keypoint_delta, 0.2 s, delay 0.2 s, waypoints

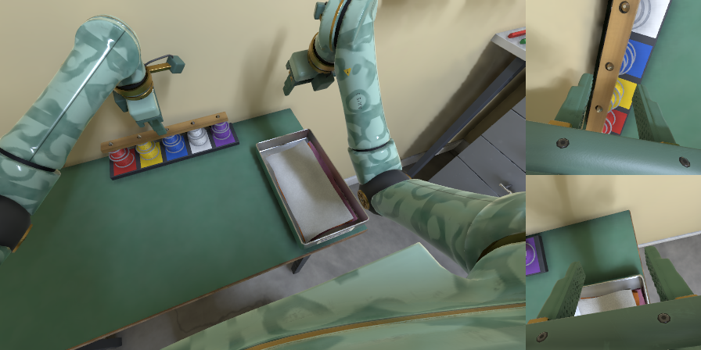R 92 354 478, -17 87 47, 94 0 34, 65. L -246 392 402, -9 96 25, 36 26 -90, 43. Base. Head -20 57. Camera 524, 0 84 54, 100 0 0

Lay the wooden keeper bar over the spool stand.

R500500500497500499505499502 L491481457505502502491494510 B500500500 E500500
